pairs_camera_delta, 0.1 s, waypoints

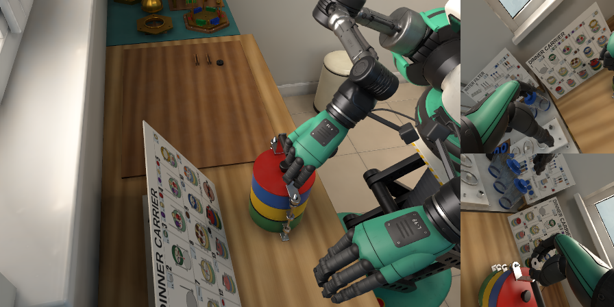R 137 42 716, -20 52 83, -70 52 -49, 20, tips 14 28 124, 24 63 125, 6 63 125, -10 42 56, -22 42 51. L 184 159 519, -2 67 74, 98 -12 14, 96, tips 15 12 123, 21 -106 124, 4 -106 125, -13 -107 122, -28 -104 102. Base. Camera 802, 2 -67 -74

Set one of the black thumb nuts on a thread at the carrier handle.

R: position x=-1 y=+20 z=+22 rotation rx=-0.1 ry=+0.0 rz=-0.1 grip=-15 thumb thumb_x=+2 thumb_y=+9 thumb_z=-2 index index_x=-1 index_y=-6 index_z=-2 middle middle_x=+0 middle_y=-4 middle_z=-1 ring ring_x=+0 ring_y=-1 ring_z=+1 little little_x=+1 little_y=-1 little_z=+1 | L: position x=-1 y=+0 z=+0 rotation rx=-0.1 ry=+0.0 rz=+0.0 | base forward=+0 left=+0 turn_left=+0.0
